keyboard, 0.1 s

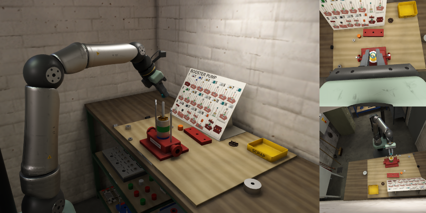R 16 324 1019, 49 82 31, 53 0 -85, 18. Base. Camera 597, 0 35 94, 100 1 0

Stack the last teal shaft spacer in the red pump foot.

> a1 f4 w1 x4
